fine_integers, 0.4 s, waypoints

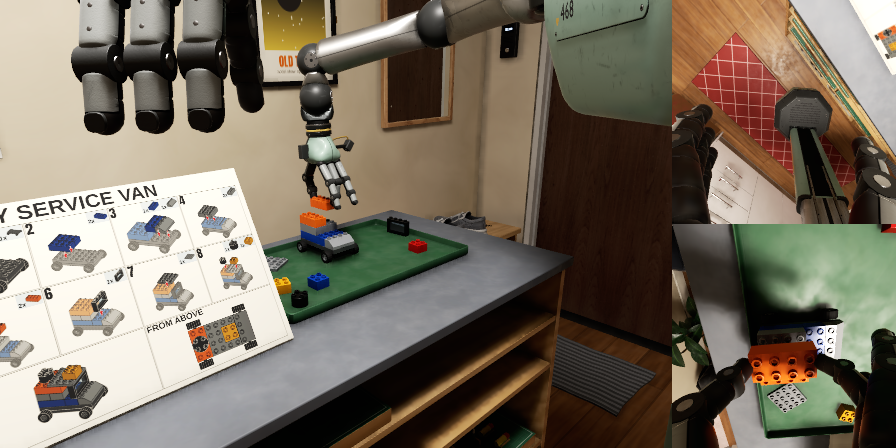R 491 -593 134, -3 2 -100, -72 69 4, 57, tips 0 -38 145, 23 86 142, 0 36 146, -23 79 145. L 439 207 394, 0 0 -100, 0 -100 0, 126, tips 0 76 145, 23 -74 147, 0 -74 147, -23 -74 147. Base. Camera 339 474 397, 11 -95 -29, -99 -10 -4
49054,-59322,13401,12186,-28745,-509,5660,0,-3833,14467,2303,8580,14199,0,3597,14625,-2303,7906,14475,43863,20654,39424,-31373,1,-8,12610,0,7575,14486,2303,-7406,14654,0,-7406,14654,-2303,-7406,14654,0,0,0

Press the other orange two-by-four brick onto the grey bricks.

48954,-59318,12817,12177,-28761,-419,4204,0,-831,13607,2303,8636,14165,0,-626,13031,-2303,7878,14493,43748,20677,39460,-31376,-8,-25,12610,0,7575,14485,2303,-7406,14654,0,-7406,14654,-2303,-7406,14654,6,12,1
